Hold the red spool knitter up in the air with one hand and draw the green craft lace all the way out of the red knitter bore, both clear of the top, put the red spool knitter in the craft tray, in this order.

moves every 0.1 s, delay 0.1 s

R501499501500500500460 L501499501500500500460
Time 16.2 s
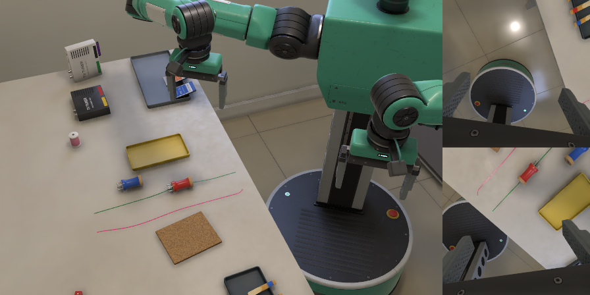C543 R485684482501600500404501527110e450657562 L571681407500600500403500526110e663637420

R500505500500503500460 L495501507499503502460
R499514498500509500460 L485504517496507505460
R497523497500513500470e498514497 L476506525494511508472
R496529496500516500500e497518498 L471507531494514510500
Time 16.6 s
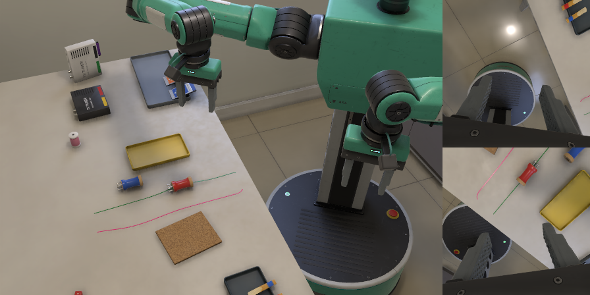C543 R484688481501600500406500535054e450658562 L567682411495600497405497533051e662637419

R496532495500518500500e497518500 L468508533494515511500
R496532495499518501500e499513501 L468508534493515511500
R496531495499518501500 L468507534493515512500
R496531495499518500500 L468507534493515512500
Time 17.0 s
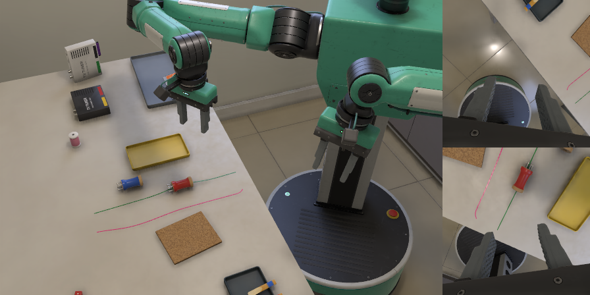C543 R482702479500600500418500558052e449666562 L553685425479597490416487553050e657639419

R497532496500518500500 L468507534493515511500
R496532496500518500500 L468507534493515511500
R497532496499518500500 L468507535494515511500
R497532496499519500500 L468507535494515511500
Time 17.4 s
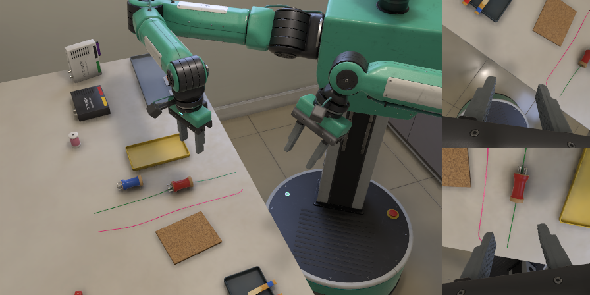C543 R479717477500600500439500580052e449669563 L537689441459590487435481573050e648642419

R498531497499518500500 L469507535493515511500e478506503
R498530498500517500500e498504497 L469506534493514511500
R499527498500514500500e498504496 L473505531494513510500
R499524499500510501500e498504496 L479504525496510508500
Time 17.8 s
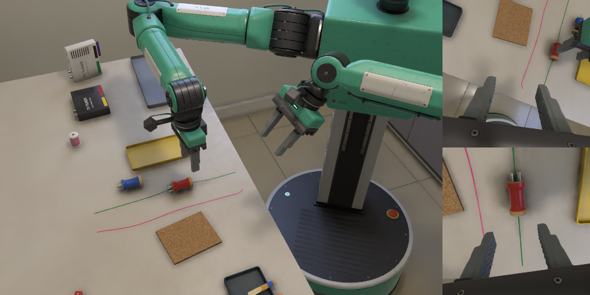C543 R478729476500600501459500591052e449670563 L525692453445583489452480585050e641644421

R500515499499505501500 L488502515497507505500
R501506500 L496501507
L500499502
hold
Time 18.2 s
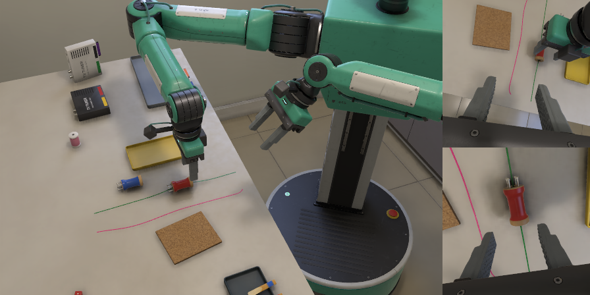C543 R478735475500600500465500594052e448672562 L520693459439579491461481590050e636646422

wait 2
L502499501
R502497501 L503499501
L503498501500500501500
hold
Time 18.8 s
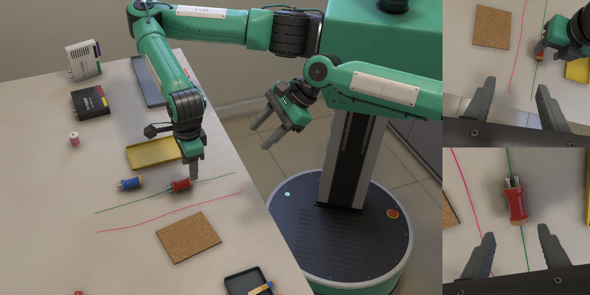C543 R478735475500600500465500594052e448672562 L520693459439579491461481590050e636646422

hold
R500500500
R493503499
R486508497
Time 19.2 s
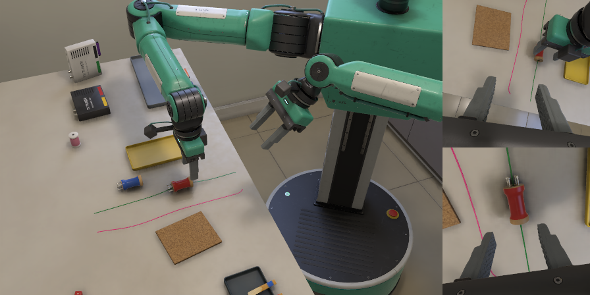C543 R477735475500600500465500594052e448672562 L520693459439579491461480590050e636646421

R485516497
R489523497
R494525499
R499523500
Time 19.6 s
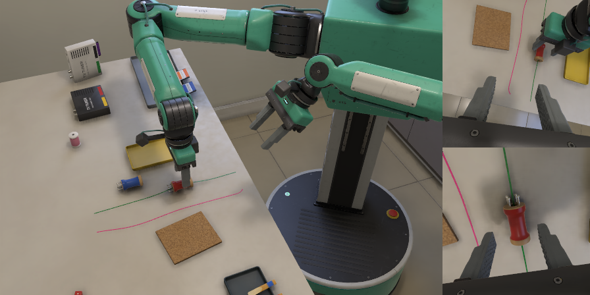C543 R472741474500600500465500594052e448672562 L520693459439579491461480590050e636646421

R501517501
R501510501
R501505501
hold
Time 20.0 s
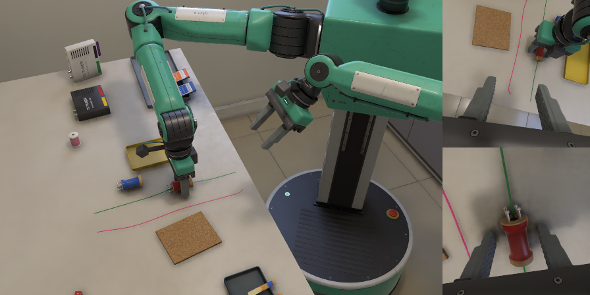C543 R471749474500600500465500594052e448673560 L520693459439579491461480590050e636646421

hold
hold
R501498500500500500460
R501498500500500500460
R501499501500500500460
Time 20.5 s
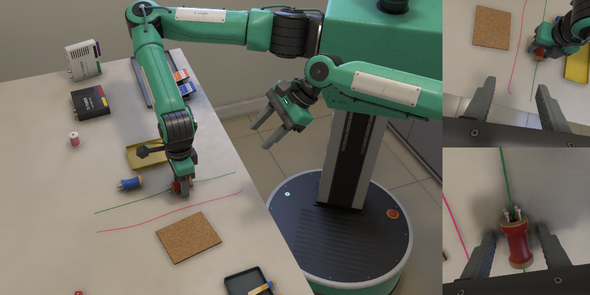C543 R471750474500600500465500594036e448673560 L520693459439579491461480590050e636646421

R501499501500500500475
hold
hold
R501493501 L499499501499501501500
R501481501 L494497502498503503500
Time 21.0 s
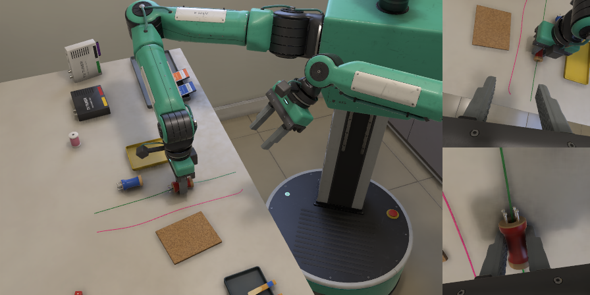C543 R471750474500600500465500594022e448673560 L520693459439579491461480590050e636646421

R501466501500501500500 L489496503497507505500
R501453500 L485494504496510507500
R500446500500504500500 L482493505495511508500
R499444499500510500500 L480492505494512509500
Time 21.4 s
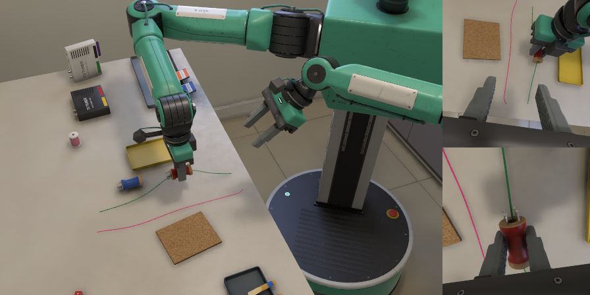C543 R471735474500600500466500594023e449672563 L515691460432573494472482594050e635648421

R498443499500515500500 L479492505494513510500
R497443498501517500500 L480492506494513510500
R495443497501517500500 L480493505494513510500
R493444496500517500500 L480493506494513510500
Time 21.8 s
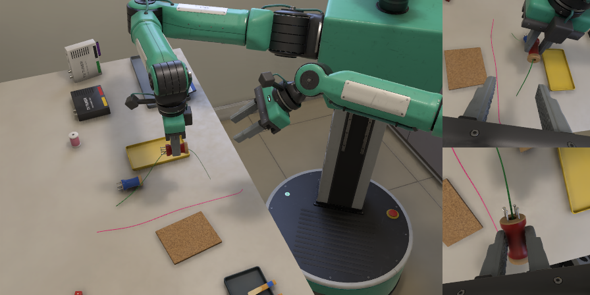C543 R470711473500600500487500599022e449670562 L505688462422563502493488599050e632652421

R491447496500516500500 L480493506494512510500
R491451495500514501500e500482486 L480493507494512510500
R492459495500512501500 L476495506495511508500
R494469496500509500500 L470497506497507505500
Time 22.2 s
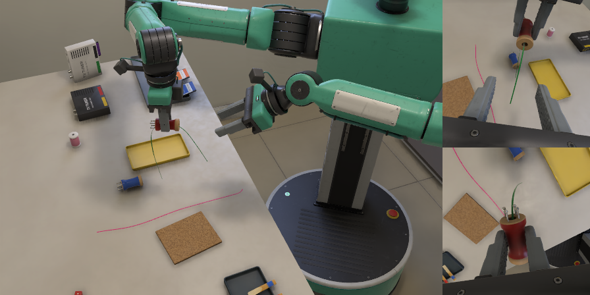C543 R465690471500600500509500600022e448665557 L496686464416553511512497599050e629657422

R496482499500506500500 L465502508498503503500
R498492500 L462507508499501501500
L465510507
L471510506
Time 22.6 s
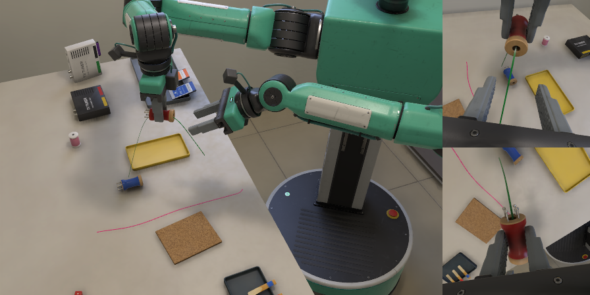C543 R463683470500600500517500599022e448661554 L481688467415550515517500599050e617660427

L478510504
R502498501 L485508503
L492505502
L497501502
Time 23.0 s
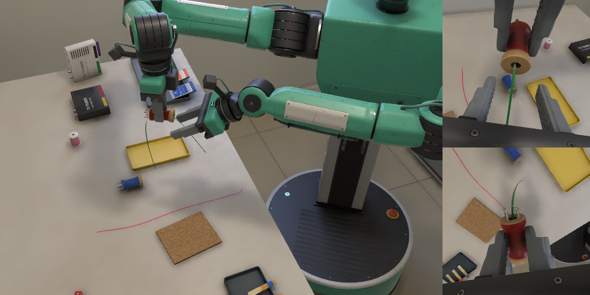C543 R463683470500600500517500599022e448661554 L471693469415550515517500599050e607664433

hold
hold
L502499501
hold
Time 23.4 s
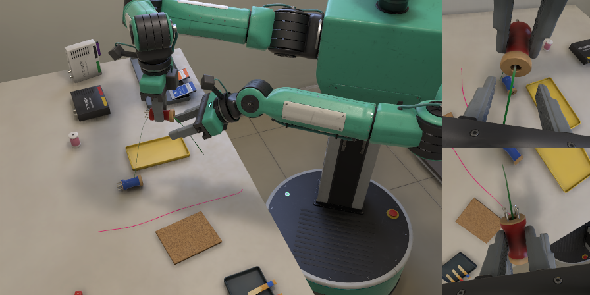C543 R463683470500600500517500599022e448661554 L471693468415550514517500599050e607664433

hold
hold
hold
hold
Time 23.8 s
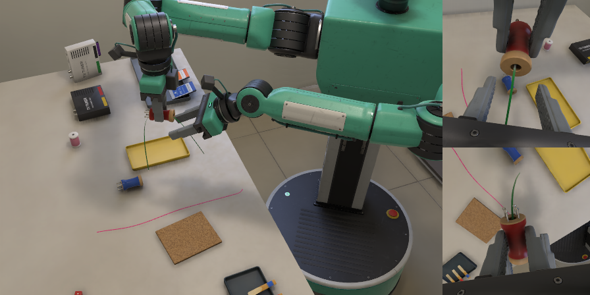C543 R463683470500600500517500599022e448661554 L471693468415550514517500599050e607664433

hold
hold
hold
hold
